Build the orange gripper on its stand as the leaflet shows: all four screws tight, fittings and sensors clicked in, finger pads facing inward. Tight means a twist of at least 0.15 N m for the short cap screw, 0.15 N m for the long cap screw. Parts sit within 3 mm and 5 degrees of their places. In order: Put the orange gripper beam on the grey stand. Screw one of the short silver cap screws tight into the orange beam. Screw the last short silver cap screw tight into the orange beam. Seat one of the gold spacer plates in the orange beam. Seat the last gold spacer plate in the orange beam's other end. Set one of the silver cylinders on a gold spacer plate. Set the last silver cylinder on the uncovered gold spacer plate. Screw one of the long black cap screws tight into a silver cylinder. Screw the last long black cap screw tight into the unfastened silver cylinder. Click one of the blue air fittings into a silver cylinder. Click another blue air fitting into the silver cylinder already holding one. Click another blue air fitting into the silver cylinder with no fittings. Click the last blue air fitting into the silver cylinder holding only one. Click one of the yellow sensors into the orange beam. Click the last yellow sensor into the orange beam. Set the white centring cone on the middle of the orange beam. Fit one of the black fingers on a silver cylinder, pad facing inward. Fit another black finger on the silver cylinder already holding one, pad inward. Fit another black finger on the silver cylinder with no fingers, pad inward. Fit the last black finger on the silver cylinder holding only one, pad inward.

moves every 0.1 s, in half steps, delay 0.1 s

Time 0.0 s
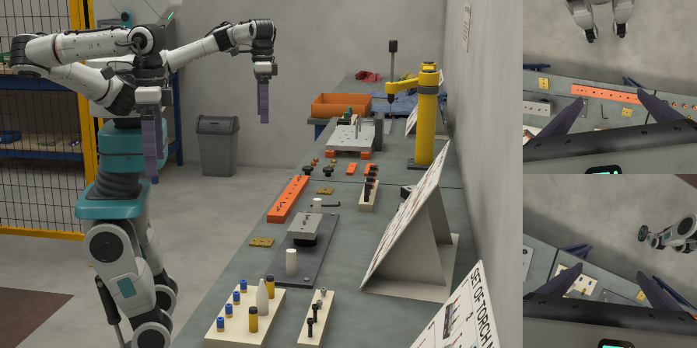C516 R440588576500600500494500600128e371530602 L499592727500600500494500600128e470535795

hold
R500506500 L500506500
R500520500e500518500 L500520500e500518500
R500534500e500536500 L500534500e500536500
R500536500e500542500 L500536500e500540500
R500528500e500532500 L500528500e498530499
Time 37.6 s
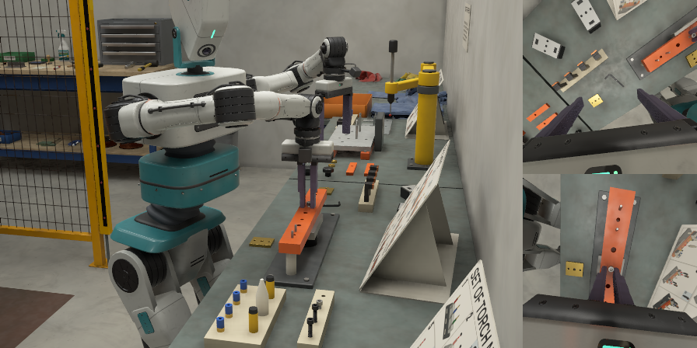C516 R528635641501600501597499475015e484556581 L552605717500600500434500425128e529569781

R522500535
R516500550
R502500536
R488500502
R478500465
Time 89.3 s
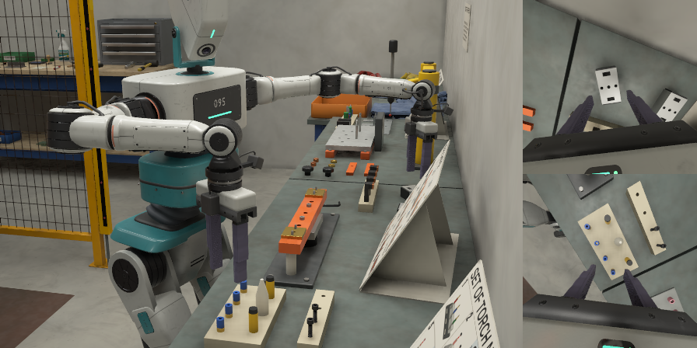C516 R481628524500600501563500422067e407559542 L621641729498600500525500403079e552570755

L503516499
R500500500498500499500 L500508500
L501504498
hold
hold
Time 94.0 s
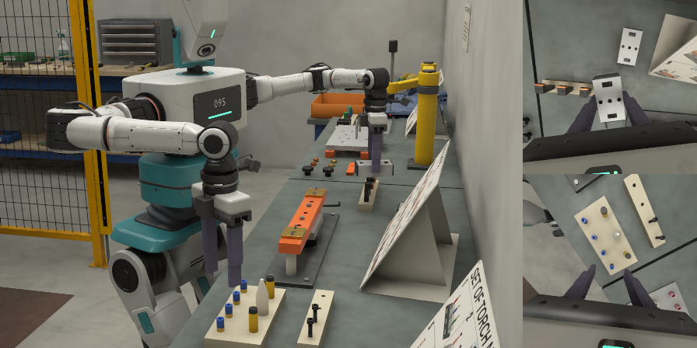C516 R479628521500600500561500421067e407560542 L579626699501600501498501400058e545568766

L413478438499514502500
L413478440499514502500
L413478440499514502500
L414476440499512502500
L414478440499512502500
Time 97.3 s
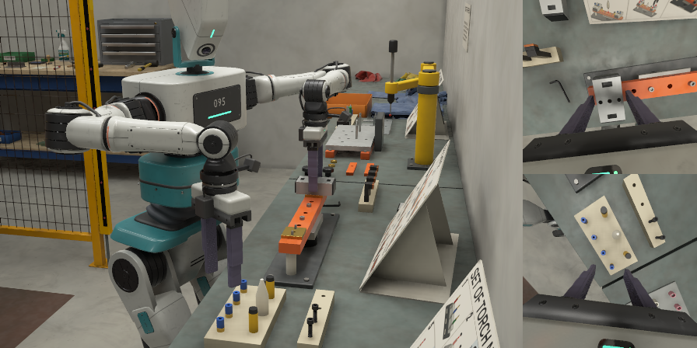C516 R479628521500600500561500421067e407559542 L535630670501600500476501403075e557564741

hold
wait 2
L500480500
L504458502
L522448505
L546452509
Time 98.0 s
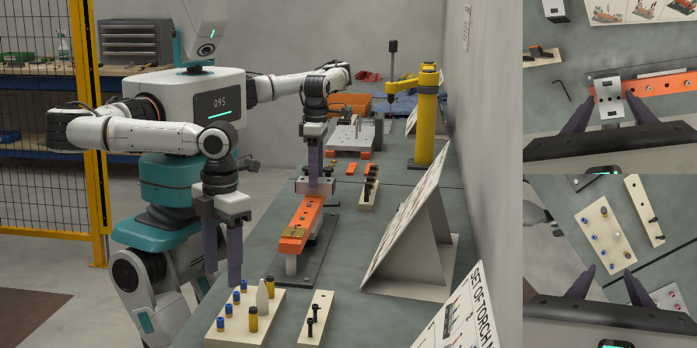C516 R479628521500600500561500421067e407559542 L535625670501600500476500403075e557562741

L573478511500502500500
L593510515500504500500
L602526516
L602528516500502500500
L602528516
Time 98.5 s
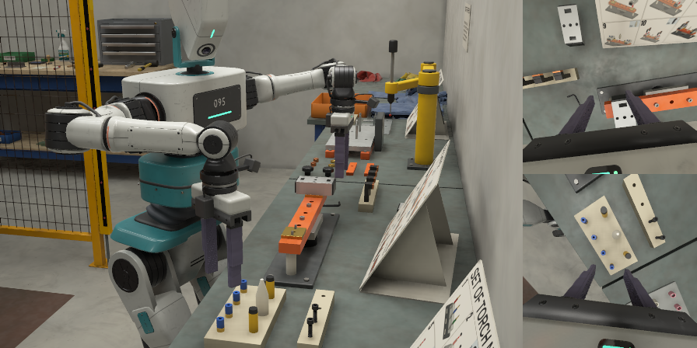C516 R479628521500600500561500421067e407559542 L556622673500600500474500403075e555563748

L602528516501504498500e501504498
L603530517
L602528515499502497500
L602528516499504497500
L602530515
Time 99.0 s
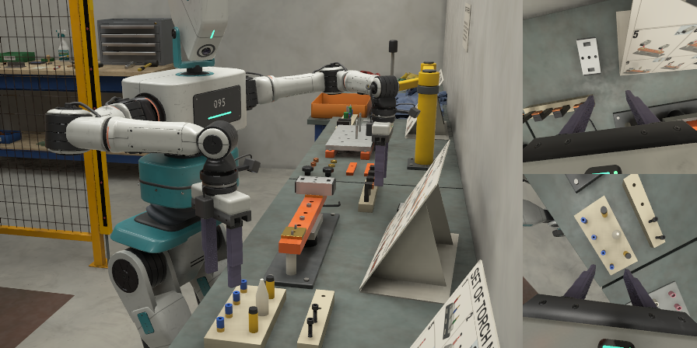C516 R479628521500600500561500421067e407560542 L585630678499600500472500404075e556566747

L597538512501502498500
L586544512501502498500
L555546508
L527540503
L511528500
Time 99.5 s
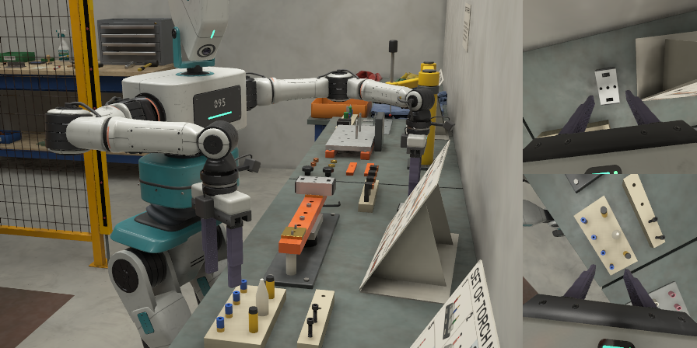C516 R479628521500600500561500421067e407560542 L608640681499600500470500405075e559570737

L503516499
L499508497
L500504500
L500502500
hold
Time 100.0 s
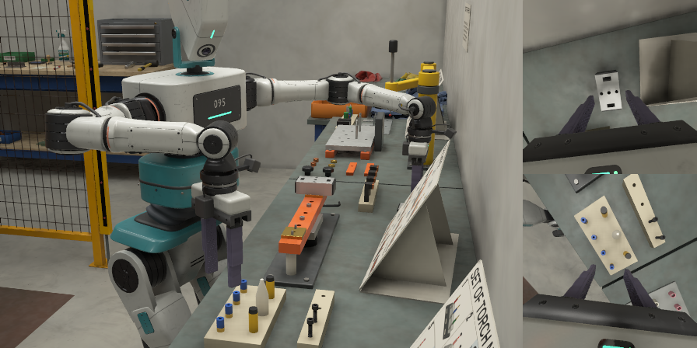C516 R479628521500600500561500421067e407560542 L609645681500600500469500405075e559572737

L500500500500502500500
L500500500
hold
L500504500500500500505
L504518500
L506536500500502500500
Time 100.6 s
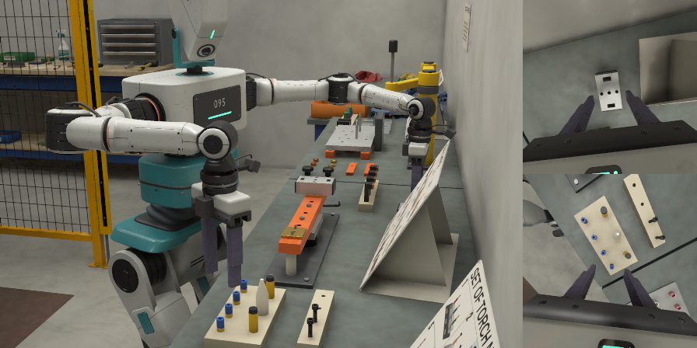C516 R479628521500600500561500421067e407560542 L609645681500600500469500405075e559572737

L504542500
L502538501
L500526500
L502514501
L502506501
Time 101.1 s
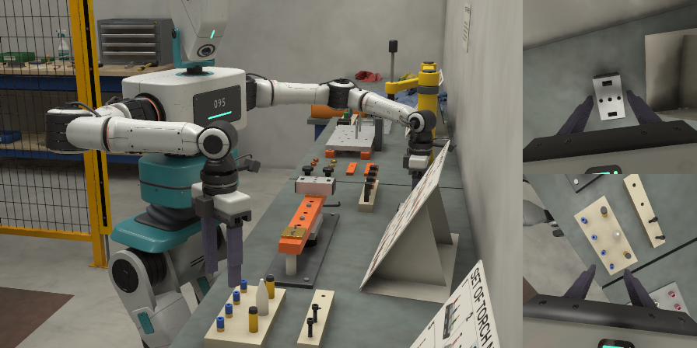C516 R479628521500600500561500421067e407560542 L610654682500600500468500405080e559576735

L500504500
hold
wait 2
L500500500500500500460
L500500500500500500460
L500500500500500500460
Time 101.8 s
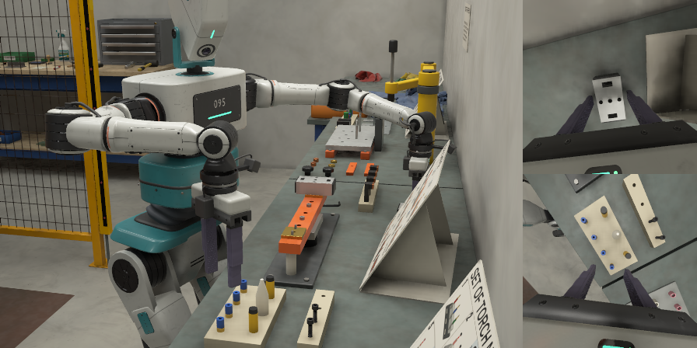C516 R479628521500600500561500421067e407560542 L610656682500600500468500405080e559576735

L500500500500500500460
L500500500500500500460
L500500500500500500490
L500500500500500500490
L500500500500500500490
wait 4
L500480500
L500456500
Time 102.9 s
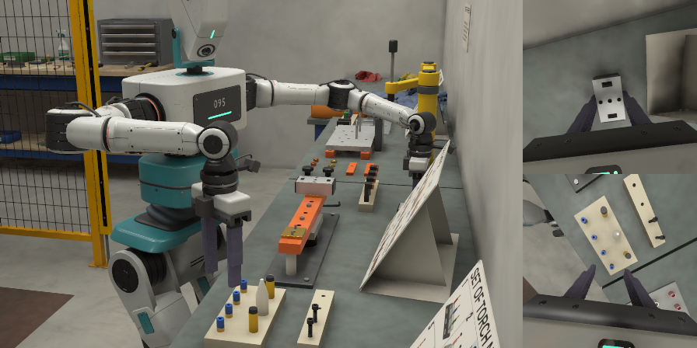C516 R479628521500600500561500421067e407560542 L610655682500600500468500405058e559576735

L499426497
L495406496500498500500
L492396494e499456502
L490392494e497454503
L482394490e495458502
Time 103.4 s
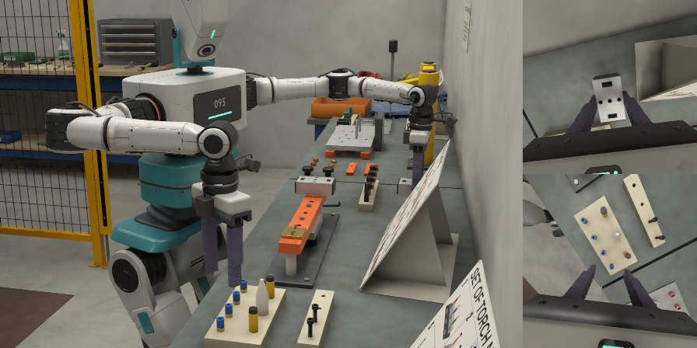C516 R479628521500600500561500421067e407560542 L609633681500600500469500405058e559568737

L474398485500498500500e498460495
L461406475
L447418467
L430444460500498500500
L416470452
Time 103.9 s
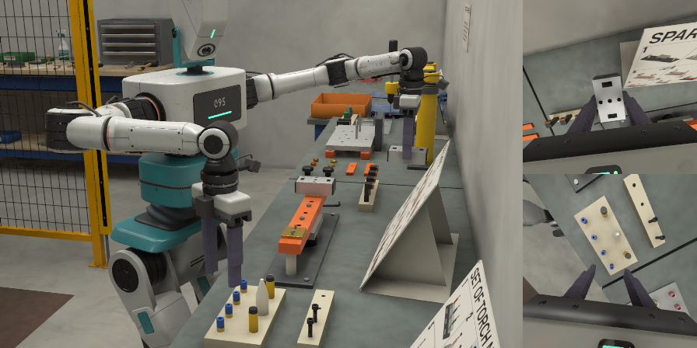C516 R479628521500600500561500421067e407559542 L598608674500600500470500405058e558558736

L411492448
L413502444
L414506442499498502500
L413506440e504488465
L416506437
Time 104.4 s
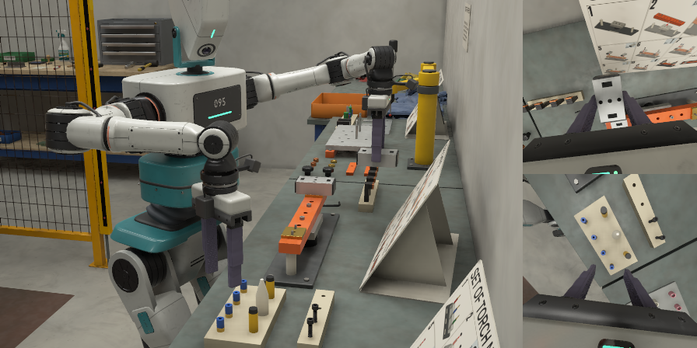C516 R479628521500600500561500421067e407560542 L574608659500600500471500404058e558557732

L419506434500498500500
L421508430
L423506429
L426506428
L427506426499498502500
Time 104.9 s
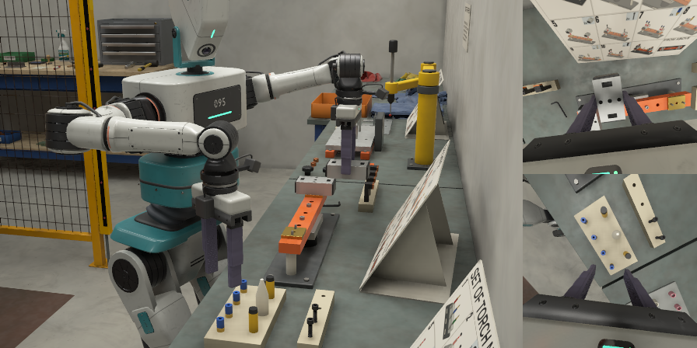C516 R479628521500600500561500421067e407560542 L552611640500600501472501404058e559554716

L430506423
L434506420
L434506418498498499500
L437506417
L440506416
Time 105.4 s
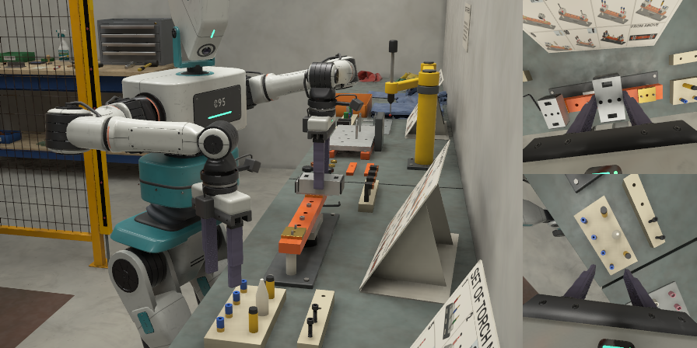C516 R479628521500600500561500421067e407560542 L533613618500600501474501403058e554553692

L442510415
L445518419
L451524425498498499500
L467528449
L485528474
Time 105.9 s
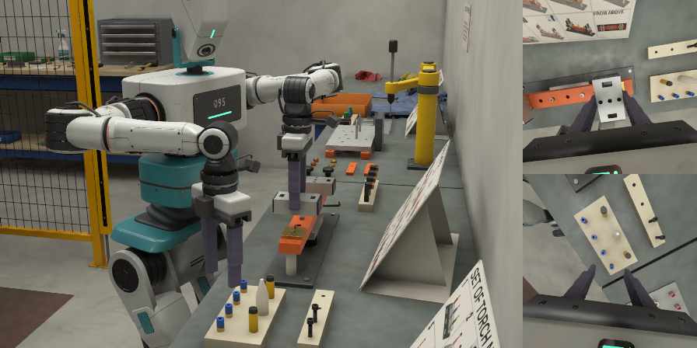C516 R479628521500600500561500421067e407560542 L517619596500600501475501403058e541555669

L498520490
L501510498
L500504500
hold
L502498501
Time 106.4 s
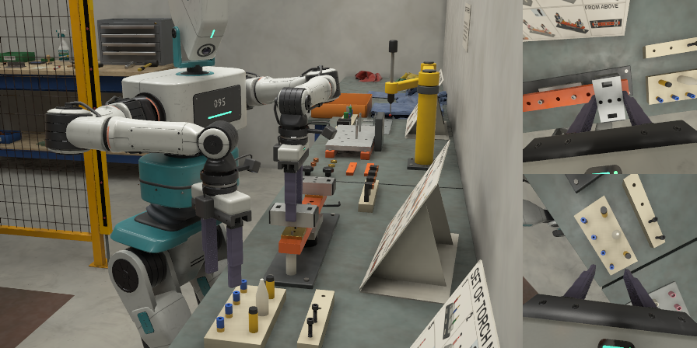C516 R479628521500600500561500421067e407560542 L516624594500600500475500403058e539558666

hold
hold
hold
L499502502
L499506502
L500508500
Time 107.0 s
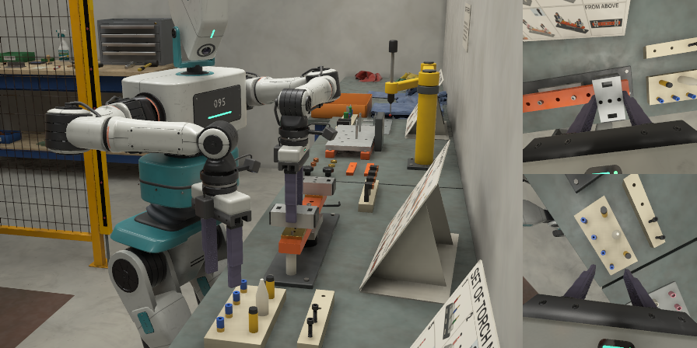C516 R479628521500600500561500421067e407560542 L516625594500600500475500403058e539558666

L500510500
L499510502
L499510502
L500510500
L500510500
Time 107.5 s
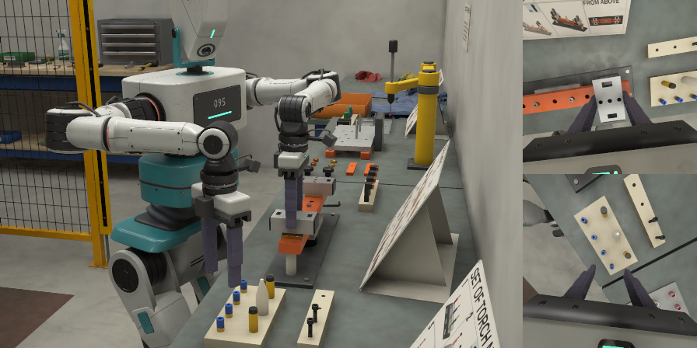C516 R479628521500600500561500421067e407560542 L516629594500600500475500403058e540560666

L500504500
hold
hold
L500502500500500500517
hold
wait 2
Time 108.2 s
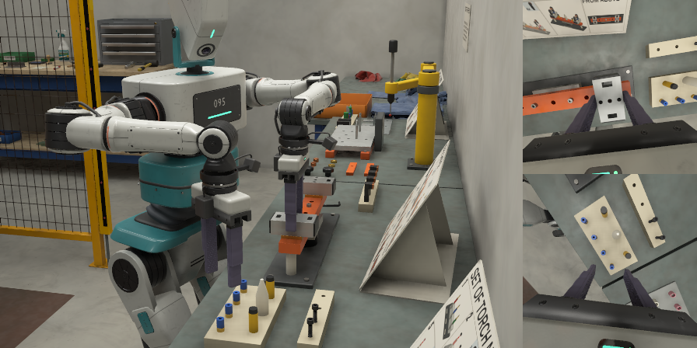C516 R479628521500600500561500421067e407560542 L516630594500600500475500403072e540561666

hold
hold
L502480501
L503460503
L513448516500502500500
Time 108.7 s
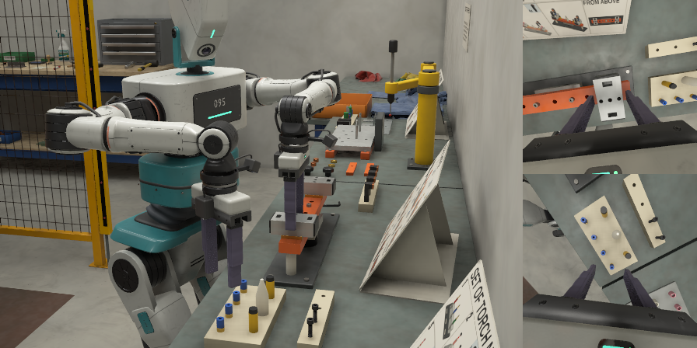C516 R479628521500600500561500421067e407560542 L517627594500600500475500403075e540560666

L525448534500504500500
L542464555500504500500
L554486573500506500500
L560500579502508501500
L560506579502508501500
